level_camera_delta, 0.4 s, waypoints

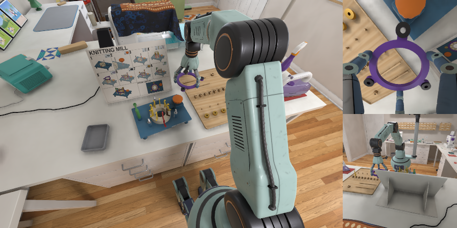R 93 509 577, -1 100 -1, -67 0 74, 125, tips 0 -72 147, 59 35 147, -61 35 147. Camera 642, 0 83 55, 100 0 0

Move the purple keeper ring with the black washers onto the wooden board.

R566551584500488500485t500518502i475485501m524486502
